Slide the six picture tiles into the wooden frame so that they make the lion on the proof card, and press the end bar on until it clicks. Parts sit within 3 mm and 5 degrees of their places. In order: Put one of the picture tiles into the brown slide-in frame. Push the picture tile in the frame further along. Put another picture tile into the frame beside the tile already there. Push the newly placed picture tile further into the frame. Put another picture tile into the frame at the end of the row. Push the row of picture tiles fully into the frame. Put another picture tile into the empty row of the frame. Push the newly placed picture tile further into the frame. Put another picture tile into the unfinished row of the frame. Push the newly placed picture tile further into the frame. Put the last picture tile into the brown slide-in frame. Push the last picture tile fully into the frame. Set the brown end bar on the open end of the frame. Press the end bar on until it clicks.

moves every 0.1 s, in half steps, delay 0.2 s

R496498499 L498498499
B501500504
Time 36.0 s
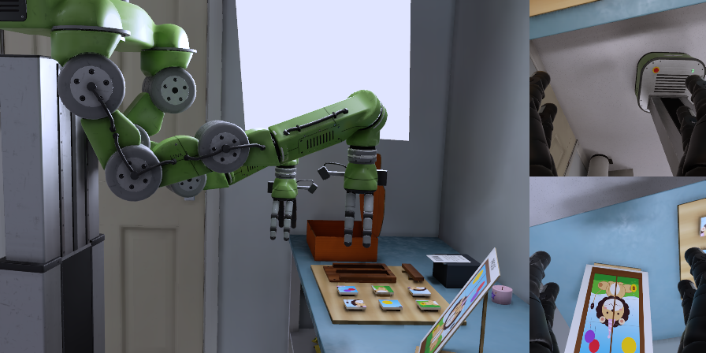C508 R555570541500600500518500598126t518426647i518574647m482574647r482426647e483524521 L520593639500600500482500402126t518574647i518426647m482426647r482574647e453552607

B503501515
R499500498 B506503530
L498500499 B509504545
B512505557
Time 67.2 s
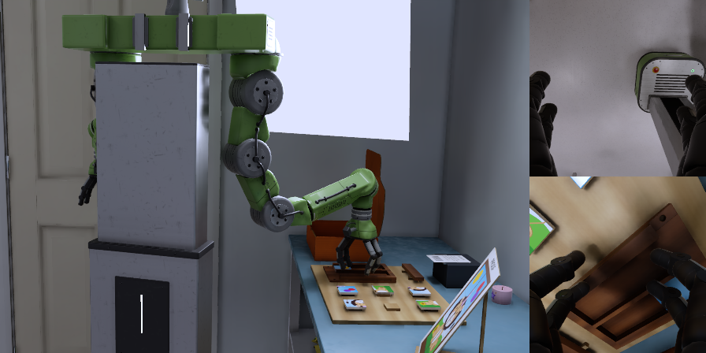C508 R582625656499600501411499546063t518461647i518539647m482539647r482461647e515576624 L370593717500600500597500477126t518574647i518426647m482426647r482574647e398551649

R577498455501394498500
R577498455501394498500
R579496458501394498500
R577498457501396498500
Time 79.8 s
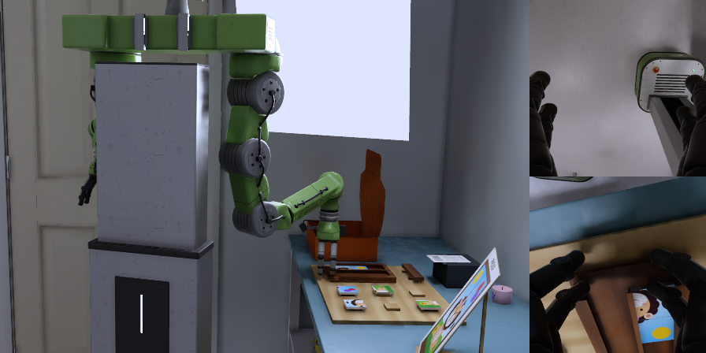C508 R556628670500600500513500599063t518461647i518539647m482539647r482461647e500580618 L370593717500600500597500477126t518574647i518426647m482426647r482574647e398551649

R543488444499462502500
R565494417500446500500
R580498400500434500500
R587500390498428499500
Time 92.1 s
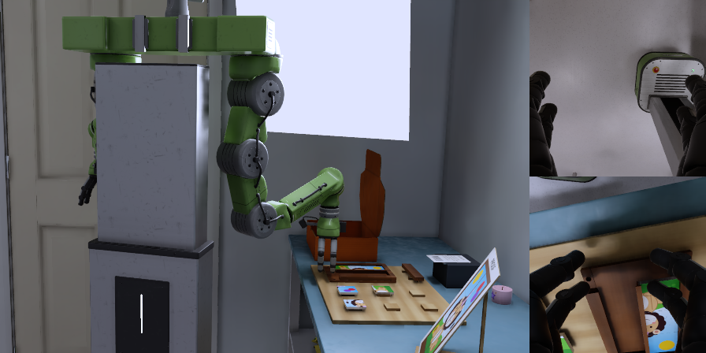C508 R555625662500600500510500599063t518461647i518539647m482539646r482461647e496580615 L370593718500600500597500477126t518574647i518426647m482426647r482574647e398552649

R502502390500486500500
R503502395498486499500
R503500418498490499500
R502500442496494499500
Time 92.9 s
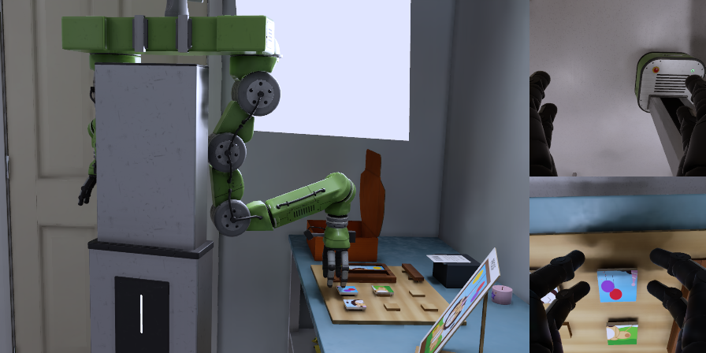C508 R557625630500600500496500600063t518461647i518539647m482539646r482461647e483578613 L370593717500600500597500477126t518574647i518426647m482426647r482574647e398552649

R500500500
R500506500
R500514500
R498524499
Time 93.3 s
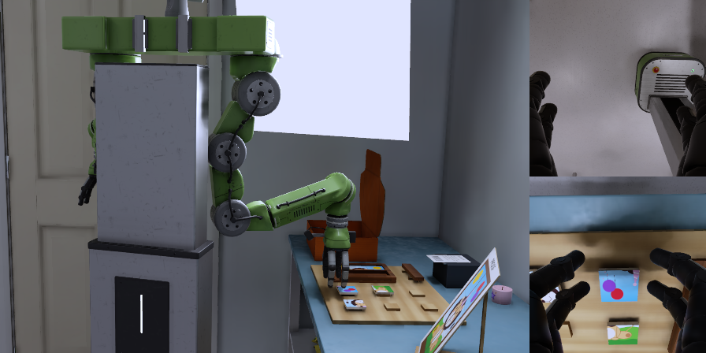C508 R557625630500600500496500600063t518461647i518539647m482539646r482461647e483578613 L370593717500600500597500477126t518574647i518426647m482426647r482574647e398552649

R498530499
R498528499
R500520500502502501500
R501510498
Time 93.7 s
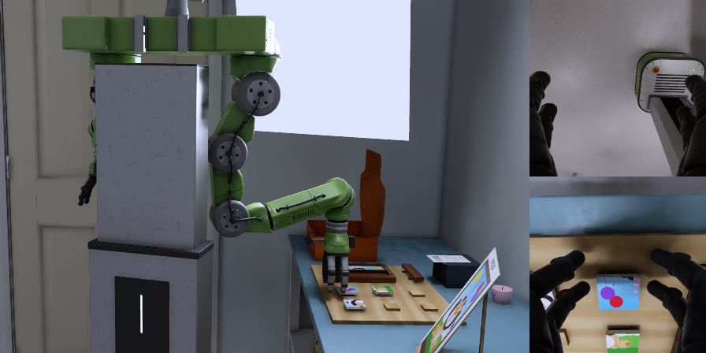C508 R556630630500600500496500600063t518461647i518539647m482539646r482461647e482579613 L370593717500600500597500477126t518574647i518426647m482426647r482574647e398552649

R501502498500500500500
hold
hold
Rm500490501r500510500
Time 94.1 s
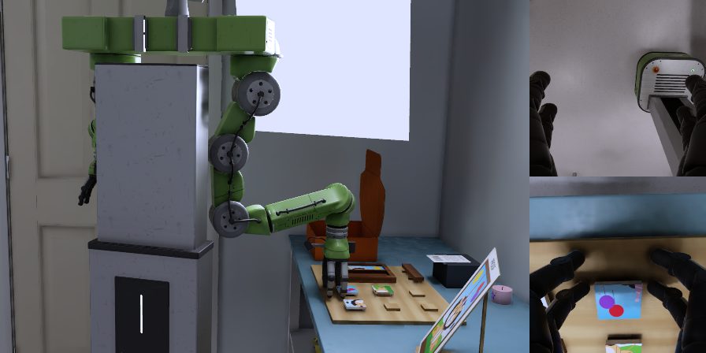C508 R556632630500600500496500600063t518461647i518539647m482539646r482461647e482579613 L370593717500600500597500477126t518574647i518426647m482426647r482574647e398552649

Rm500486501r500516500
Rm500486501r500516500
Rm500485499r500514499
Rm500483498r500518497
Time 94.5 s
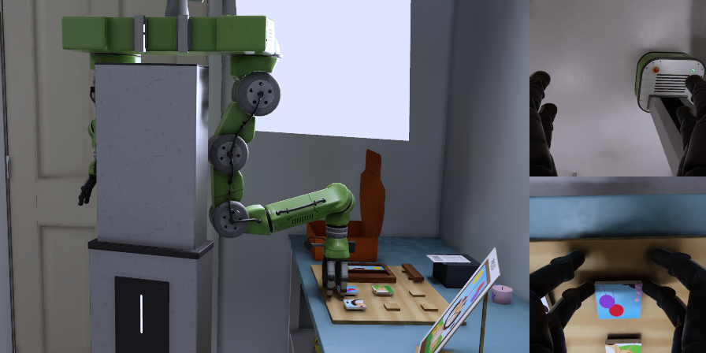C508 R556632630500600500496500600063t518461647i518539647m482533648r482469648e482579613 L370593717500600500597500477126t518574647i518426647m482426647r482574647e398552649

hold
Rm500484497
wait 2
R501496498
R500486500
R498474508
R492468521
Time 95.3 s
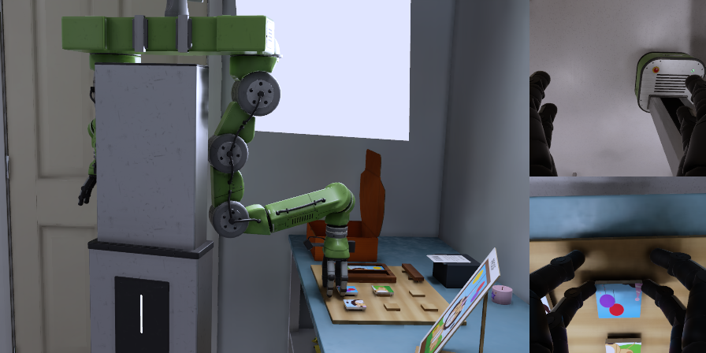C508 R556631630500600500496500600063t518461647i518539647m482532649r482469649e483579613 L370593717500600500597500477126t518574647i518426647m482426647r482574647e398552649

R482470547
R475478574501500498500
R470486591
R469496595
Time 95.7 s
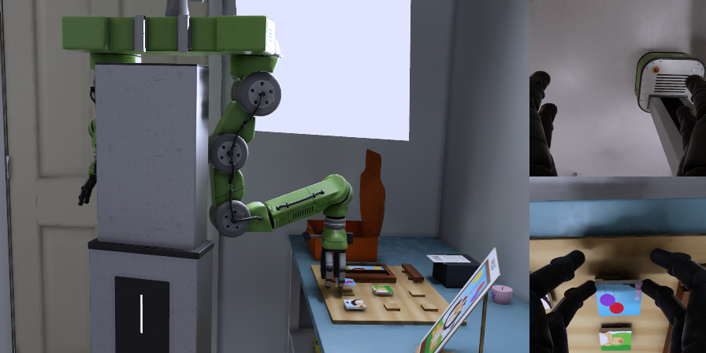C508 R554625637500600500496500600063t518461647i518539647m482532649r482469649e484579610 L370593717500600500597500477126t518574647i518426647m482426647r482574647e398552649

R469502595
R470506589502500499500
R477510566
R487512540
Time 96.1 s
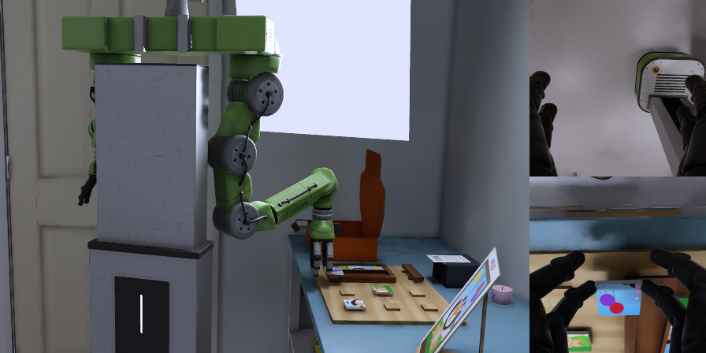C508 R548625657502600499496501600063t518461647i518539647m482532649r482469649e490580609 L370593717500600500597500477126t518574647i518426647m482426647r482574647e398552649

R493510517
R497506503
hold
hold
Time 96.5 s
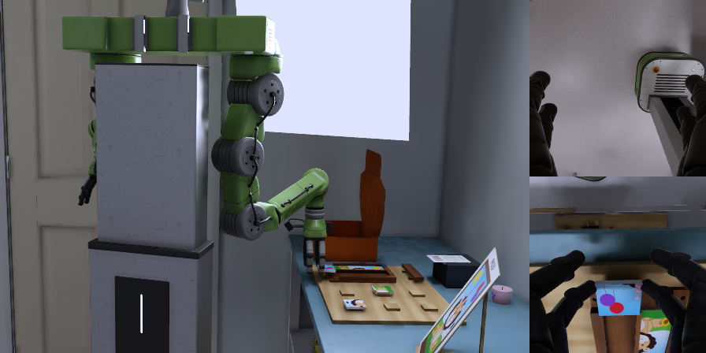C508 R545627664502600500496500600063t518461647i518539647m482532649r482469649e492580610 L370593717500600500597500477126t518574647i518426647m482426647r482574647e398552649

hold
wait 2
R501500498
hold
hold
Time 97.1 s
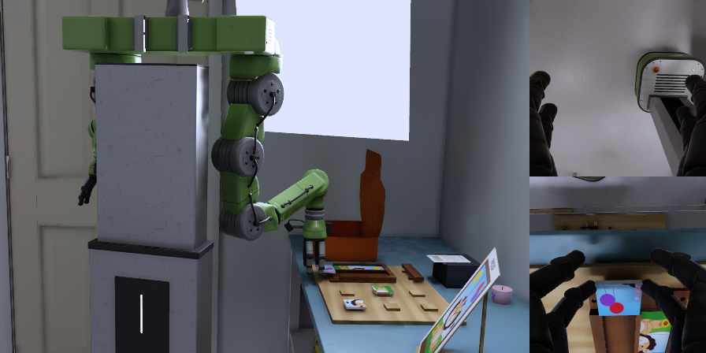C508 R545627664502600500496500600063t518461647i518539647m482532649r482469649e492580610 L370593717500600500597500477126t518574647i518426647m482426647r482574647e398552649

hold
R501502498
R501506496
R501512496
R501514498
R506514500
R513512498
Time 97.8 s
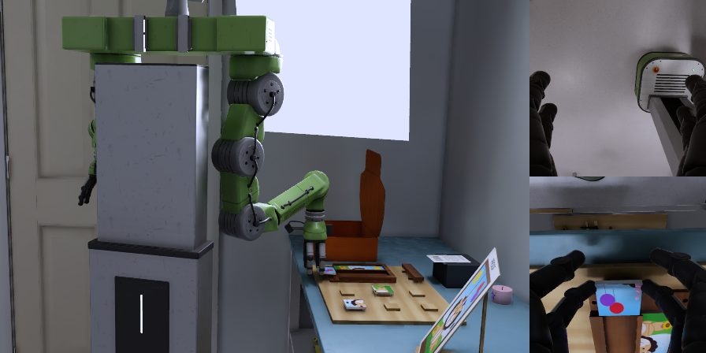C508 R545629664502600500496500600063t518461647i518539647m482532649r482469649e491581609 L370593717500600500597500477126t518574647i518426647m482426647r482574647e398552649

R515508498
R517502499501500498500
R515500498
R509500498
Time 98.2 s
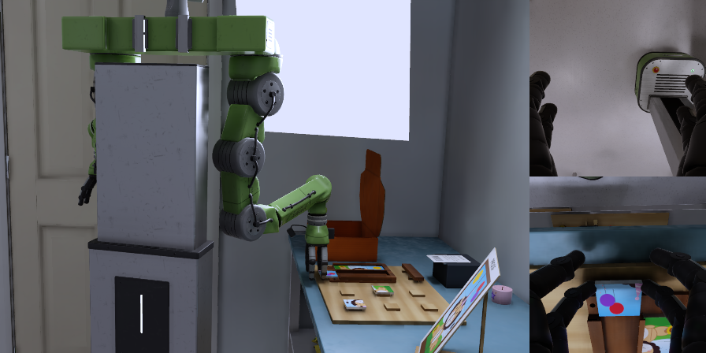C508 R548631664502600500496500600063t518461647i518539647m482532649r482469649e492581611 L370593717500600500597500477126t518574647i518426647m482426647r482574647e398552649

hold
hold
hold
R501500498m500492499r500509499
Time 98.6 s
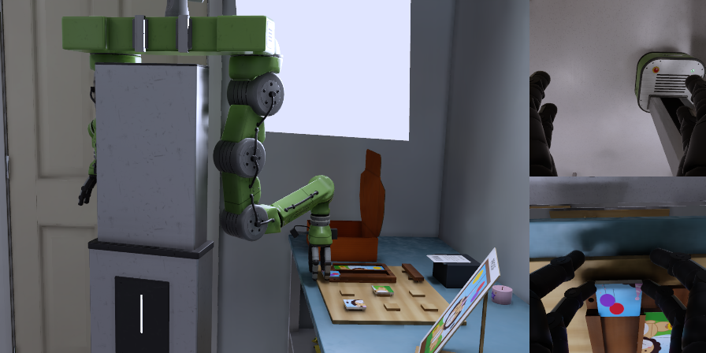C508 R549632664503600500496500600063t518461647i518539647m482532649r482469649e493581611 L370593717500600500597500477126t518574647i518426647m482426647r482574647e398552649

R501500498499500502500m500499500r500501500
Rt500499500i500501500m500501500r500499500
R501498498501500502500t500498500i500502500m500501500r500498500
R494498498t500497500i500503500m500502500r500498500
R488496499t500497500i500503500m500502500r500498500
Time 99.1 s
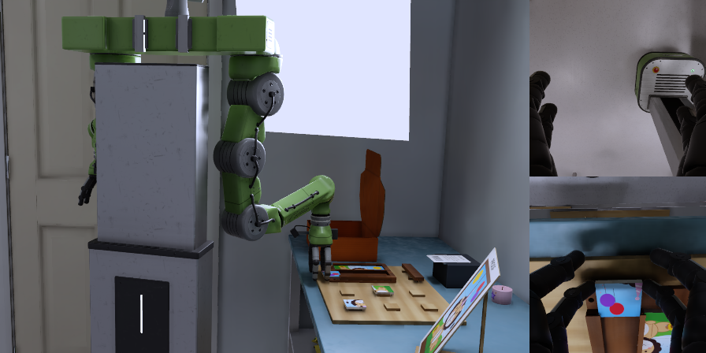C508 R549632664502600500496500600063t518460647i518540647m482534649r482468649e493581612 L370593717500600500597500477126t518574647i518426647m482426647r482574647e398552649

R482494499499500502500t500499500i500501500
R479492500t500502500i500499500m500503499r500497499
R480494511499494502500t500503500i500497500m500506498r500494498
R485496525499486502500m500504498
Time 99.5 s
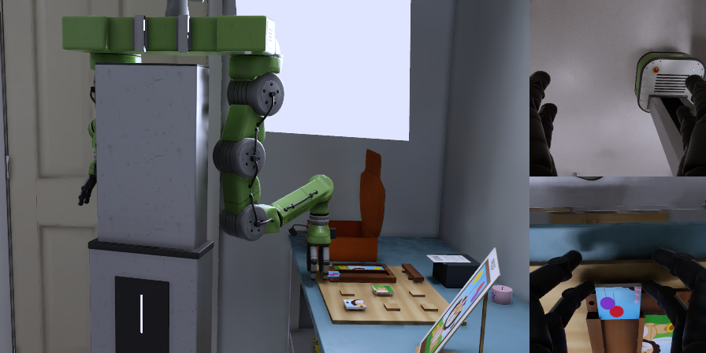C508 R547631664501600500496500600068t518458647i518542647m482536649r482466649e492581610 L370593717500600500597500477126t518574647i518426647m482426647r482574647e398552649

R490498535500480500500
R493500538500478500500t500501500m500500499r500499499
R501500527500484500500
R508498515500490500500
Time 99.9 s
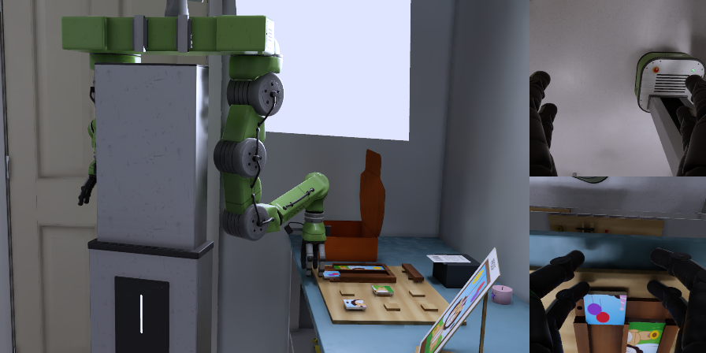C508 R544630670500600500486500599063t518460647i518540647m482540647r482460647e495581613 L370593717500600500597500477126t518574647i518426647m482426647r482574647e398552649

R521498506
R533500501
R540500499
R542500499
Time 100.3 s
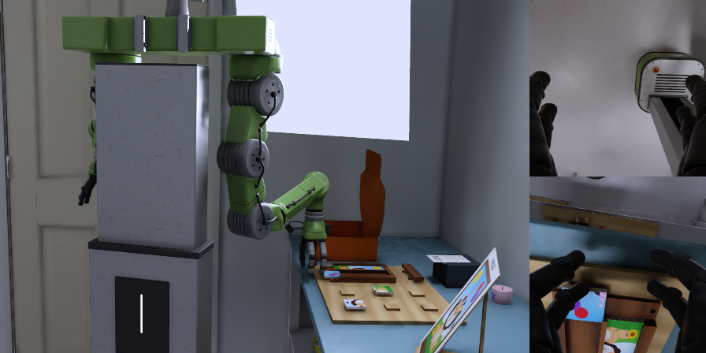C508 R546630673500600499479501598063t518461647i518539647m482539646r482461646e498581616 L370593717500600500597500477126t518574647i518426647m482426647r482574647e398552649

R537498500
R530500498
R517500499
R507500498
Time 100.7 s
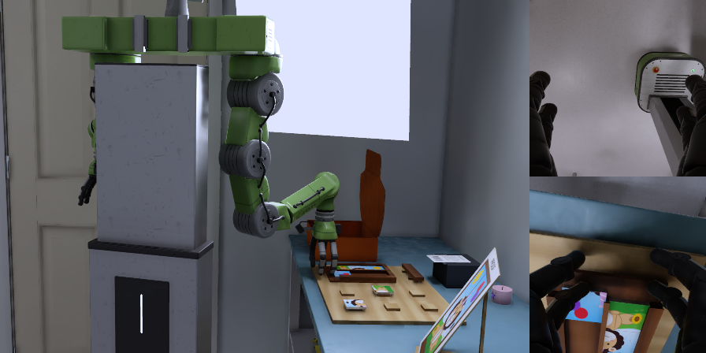C508 R554630673500600500480500598063t518461647i518539647m482539646r482461646e502581620 L370593717500600500597500477126t518574647i518426647m482426647r482574647e398552649

hold
hold
hold
R499492498
R497486497
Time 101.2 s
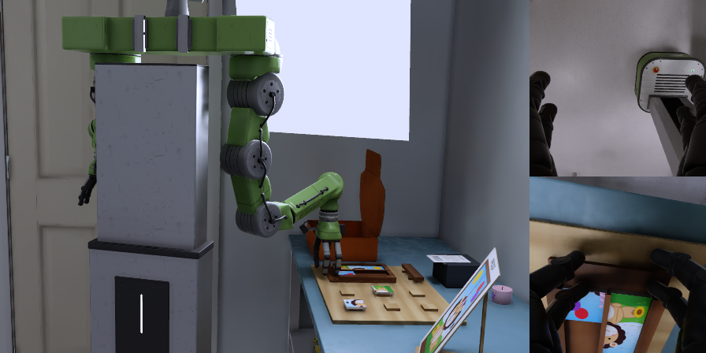C508 R556630673500600500480500598063t518461647i518539647m482539646r482461646e502581620 L370593717500600500597500477126t518574647i518426647m482426647r482574647e398552649

R495478495500502500500
R496476486500510500500
R503480459500532500500
R511486430500556500500
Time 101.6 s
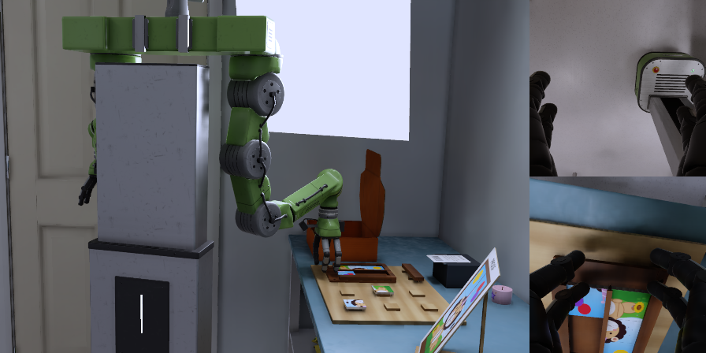C508 R555627672500600500482500598063t518461647i518539647m482539646r482461646e502580620 L370593717500600500597500477126t518574647i518426647m482426647r482574647e398552649

R516494407499576502500
R519498395500586500500
R519500391500590500500
R519500391498590499500
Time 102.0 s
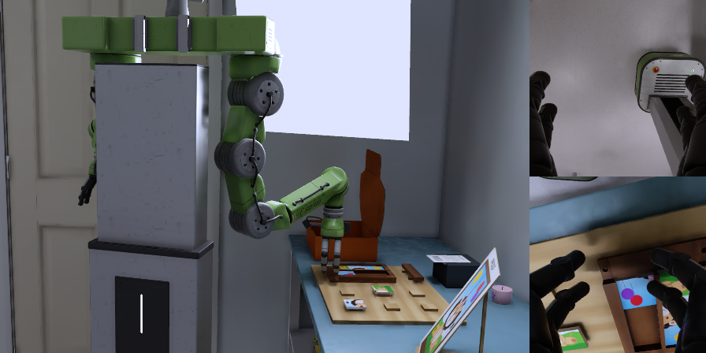C508 R559625655500600500531500595063t518461647i518539647m482539646r482461646e496581615 L370593717500600500597500477126t518574647i518426647m482426647r482574647e398552649

R519500391498592501500
R520500391498592501500
R520502391498590499500
R520502393498588499500
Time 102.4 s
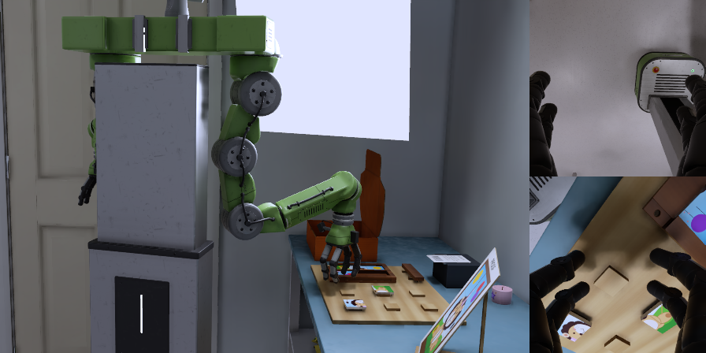C508 R563625633499600501582500557063t518461647i518539647m482539646r482461646e491581615 L370593717500600500597500477126t518574647i518426647m482426647r482574647e398552649

R517500411498572499500
R513500433496554501500
R507500462496530501500
R502498486498512499500
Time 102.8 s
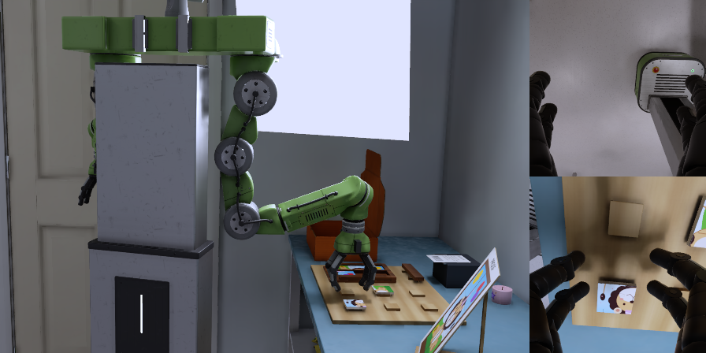C508 R566625615500600501600500508063t518461647i518539647m482539646r482461646e492581617 L370593717500600500597500477126t518574647i518426647m482426647r482574647e398552649

hold
R500500500
hold
R501500498
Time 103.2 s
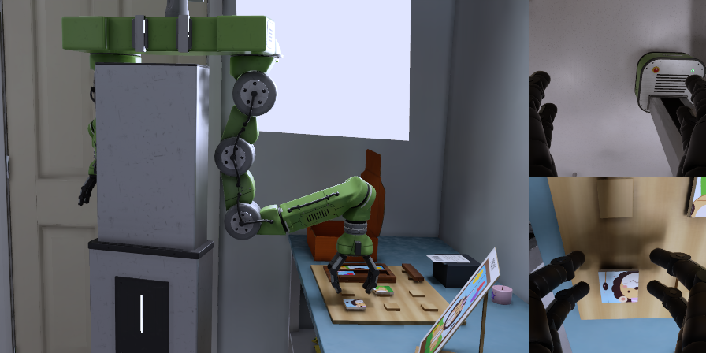C508 R566625613500600500600500503063t518461647i518539647m482539646r482461646e492581617 L370593717500600500597500477126t518574647i518426647m482426647r482574647e398552649

R501500498
R501506498
R501514498
R501524498500498500500
R499530498
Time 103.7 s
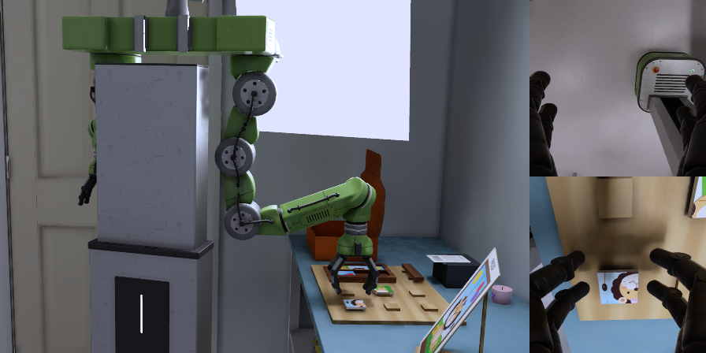C508 R567626613500600500600500503063t518461647i518539647m482539646r482461646e492581617 L370593717500600500597500477126t518574647i518426647m482426647r482574647e398552649

R499528498
R499520498
hold
hold
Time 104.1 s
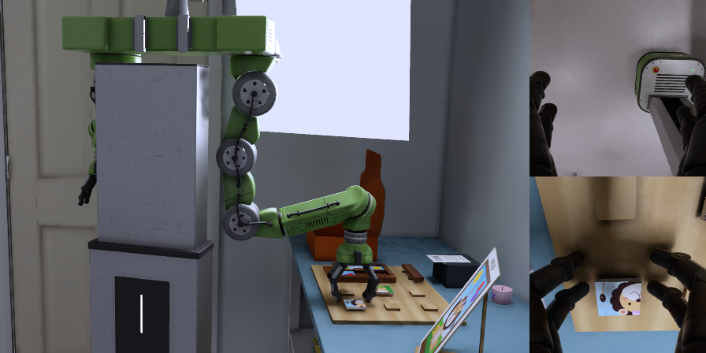C508 R566632613500600500600500504063t518461647i518539647m482539646r482461646e491582617 L370593717500600500597500477126t518574647i518426647m482426647r482574647e398552649

hold
R500500500
R500502500
hold
hold
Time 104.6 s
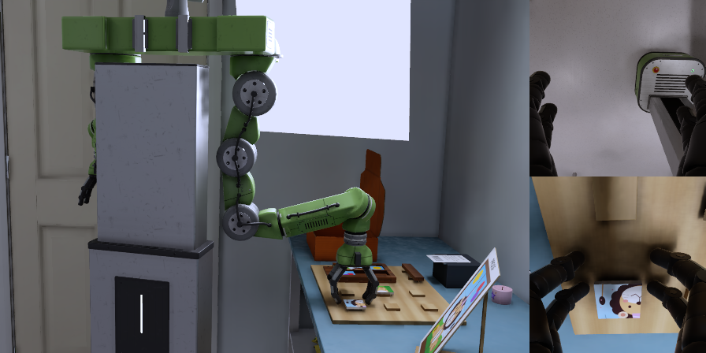C508 R566632613500600500600500504063t518461647i518539647m482539646r482461646e491582617 L370593717500600500597500477126t518574647i518426647m482426647r482574647e398552649

hold
R498500499m500486501r500514501
hold
Rm500486500r500515500
R501500498m500484498r500516498
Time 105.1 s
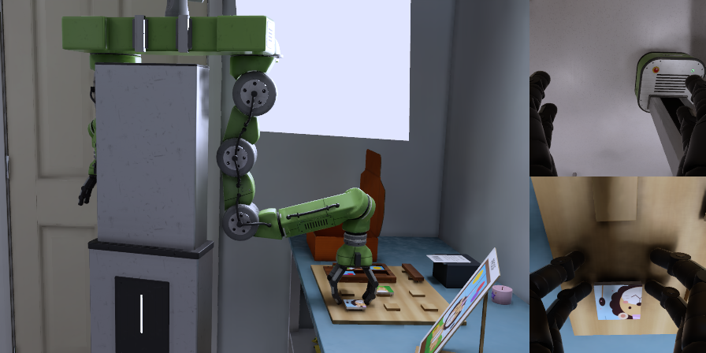C508 R566632613500600500600500504063t518461647i518539647m482532648r482468648e491582617 L370593717500600500597500477126t518574647i518426647m482426647r482574647e398552649

Rm500483498r500518497
hold
Rm500484497
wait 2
R501494498
R500486500
R497474503500496500500
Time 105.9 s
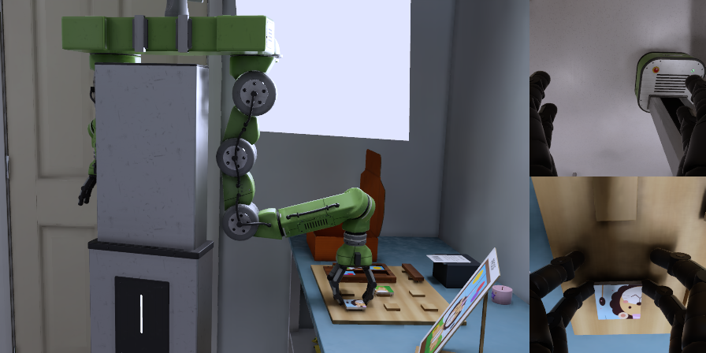C508 R566632613500600500600500503062t518461647i518539647m482531649r482469649e491582617 L370593717500600500597500477126t518574647i518426647m482426647r482574647e398552649

R494468513500488500500
R483470537500466500500
R471478565500442500500
R463486585498424499500
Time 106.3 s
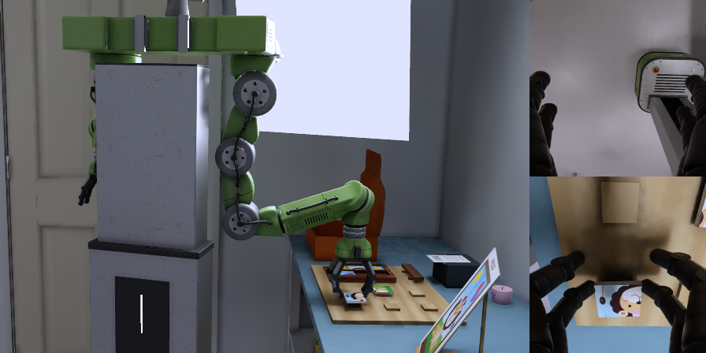C508 R565626617500600500599500515062t518461647i518539647m482531649r482469649e490581616 L370593717500600500597500477126t518574647i518426647m482426647r482574647e398552649

R461494595498416499500
R459500599500412500500
R459502599502412501500
R459500599502412501500
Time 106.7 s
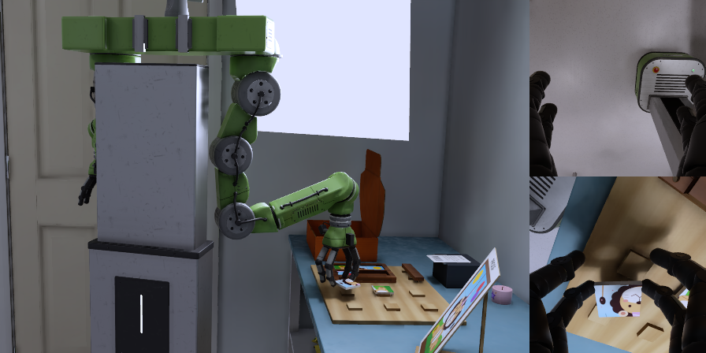C508 R557625635501600498575500566062t518461647i518539647m482531649r482469649e486580612 L370593717500600500597500477126t518574647i518426647m482426647r482574647e398552649

R459500599502412501500
R461502595502416501500
R466504584502424501500
R475508557502446501500
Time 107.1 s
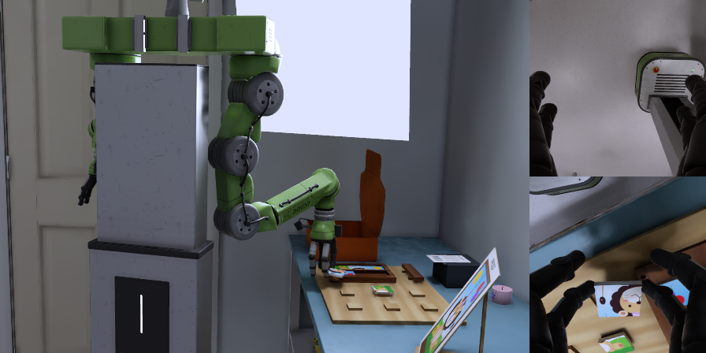C508 R549625656502600498523501597062t518461647i518539647m482531649r482469649e489580609 L370593717500600500597500477126t518574647i518426647m482426647r482574647e398552649

R487512532502470501500
R495512511
R499506502
R501502498502500499500
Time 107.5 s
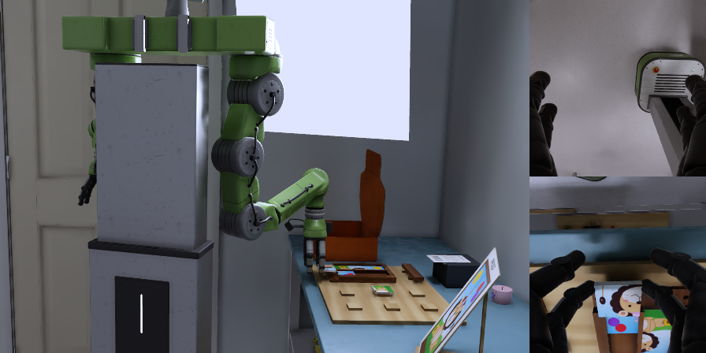C508 R545627664502600499496501600062t518461647i518539647m482531649r482469649e492581610 L370593717500600500597500477126t518574647i518426647m482426647r482574647e398552649

hold
R501500498502500501500
hold
hold
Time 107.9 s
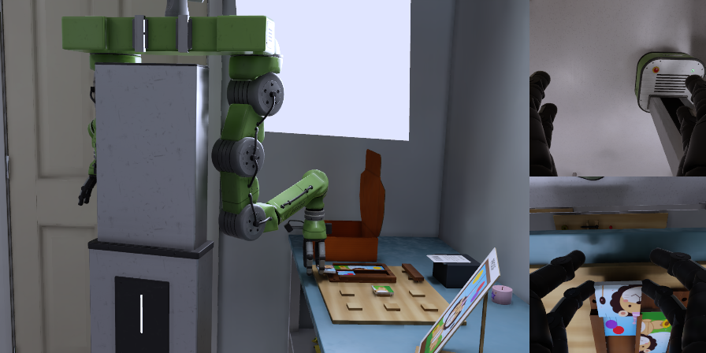C508 R545628664503600500496500600062t518461647i518539647m482531649r482469649e492581609 L370593717500600500597500477126t518574647i518426647m482426647r482574647e398552649

R500502500
R500506500
R500512500
R501516498502500499500
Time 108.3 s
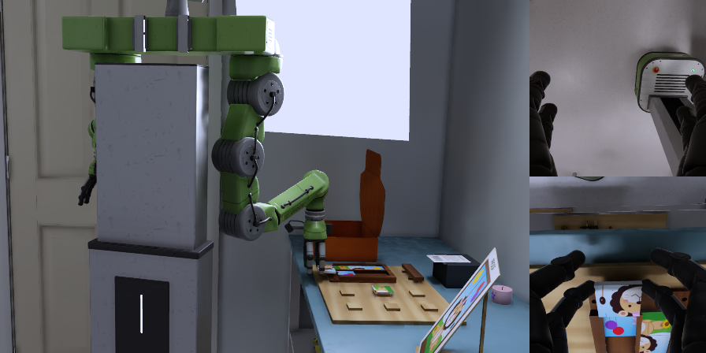C508 R545628664502600500496500600062t518461647i518539647m482531649r482469649e492581610 L370593717500600500597500477126t518574647i518426647m482426647r482574647e398552649

R505514497
R511512497
R517508499500500500500
R519504499
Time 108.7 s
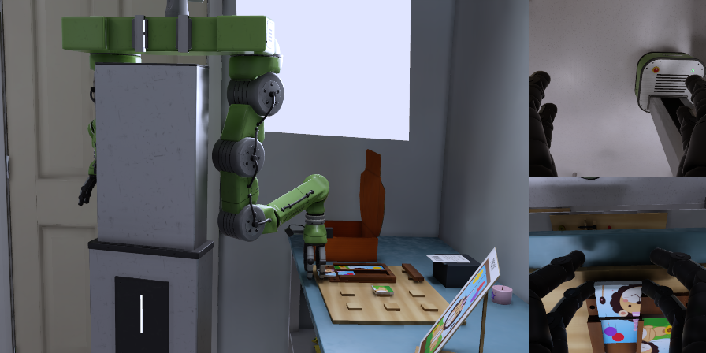C508 R546631664503600501496499600062t518461647i518539647m482531649r482469649e491581609 L370593717500600500597500477126t518574647i518426647m482426647r482574647e398552649

R515500500
R508500500
hold
R501500498
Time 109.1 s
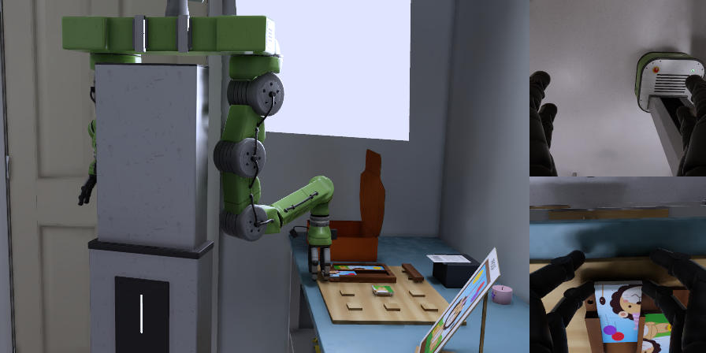C508 R549632665503600501496499600062t518461647i518539647m482531649r482469649e493581611 L370593717500600500597500477126t518574647i518426647m482426647r482574647e398552649

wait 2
Rm500492499r500509499
R501500498499500502500m500499500r500500501
Rt500499500i500501500m500501500r500499500
R501498498t500498500i500502500m500501500r500499500
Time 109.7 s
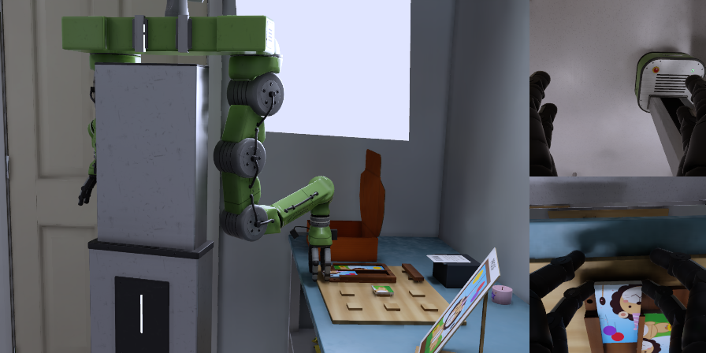C508 R549632665503600501496499600062t518461647i518539647m482532649r482468649e493581611 L370593717500600500597500477126t518574647i518426647m482426647r482574647e398552649

R494496498t500497500i500503500m500502500r500498499
R488494497499500502500t500496500i500504500m500502499r500497499
R482492497t500499500i500501500
R479492500499498502500t500501500i500499500m500503499r500497499
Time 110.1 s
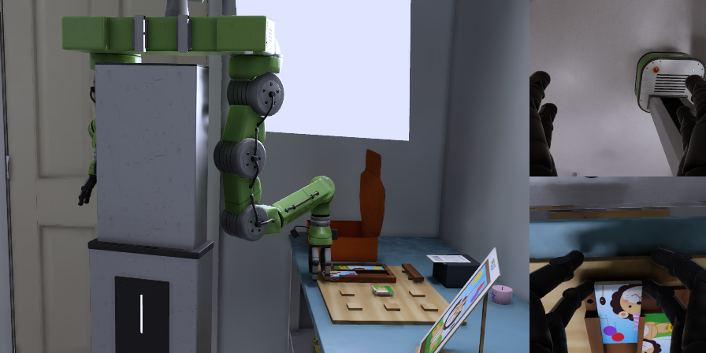C508 R549632664502600501496499600067t518459647i518541647m482534649r482466649e493581611 L370593717500600500597500477126t518574647i518426647m482426647r482574647e398552649

R480494511499492502500t500504500i500497500m500506499r500494499
R485494523499486502500t500503500i500497500m500505499r500496499
R488496534499480502500m500502499
R493498538500478500500r500500499
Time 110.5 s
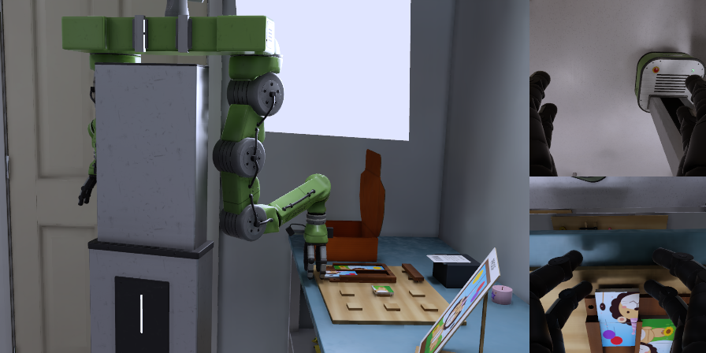C508 R545630666501600500493500600065t518460647i518541647m482538648r482461648e493581611 L370593717500600500597500477126t518574647i518426647m482426647r482574647e398552649

R500500529500484500500
R510500517502490501500
R521498506
R532498499
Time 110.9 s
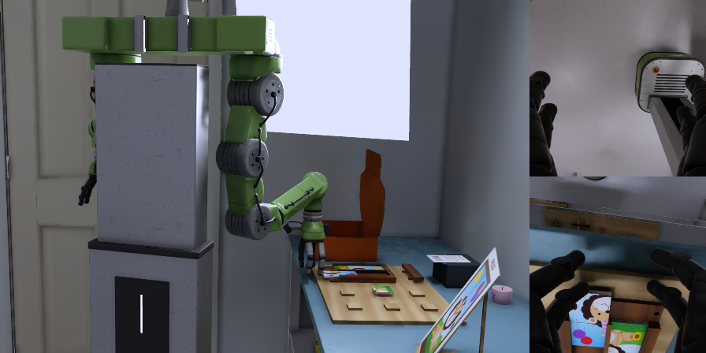C508 R544630673500600499480501598063t518461647i518540647m482539647r482461647e496581614 L370593717500600500597500477126t518574647i518426647m482426647r482574647e398552649

R540498499
R542500499
R537500500
R530500498
